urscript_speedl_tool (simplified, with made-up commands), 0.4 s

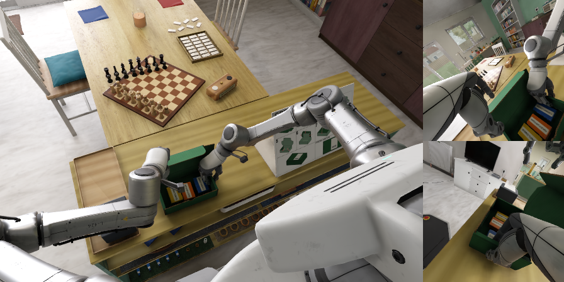R 54 997 502, 7 98 -17, -92 0 -38, 0, tips 16 38 134, 18 57 134, 7 49 68, -12 47 60. L -103 798 446, 5 98 21, 1 21 -98, 38, tips 12 -13 134, 17 -87 136, 7 -47 80, -11 -44 71. Base. Camera 1779, 5 82 58, 100 -6 0

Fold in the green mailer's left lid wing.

right: speedl(in_tool([0.001, 0.001, 0.000, 0.00, 0.00, 0.00]), a=5)
right: rq_move(255)
right: set_thumb([0.000, 0.000, 0.000])
right: set_index([0.000, 0.000, 0.000])
right: set_middle([0.000, 0.000, 0.000])
right: set_ring([0.000, 0.000, 0.000])
left: speedl(in_tool([-0.166, 0.038, 0.030, -0.18, 0.25, -0.63]), a=5)
left: rq_move(162)
left: set_thumb([0.000, 0.003, 0.000])
left: set_index([0.000, -0.013, 0.001])
left: set_middle([0.000, 0.000, 0.003])
left: set_ring([0.000, 0.000, 0.000])
set_base([0.000, 0.000, 0.000])
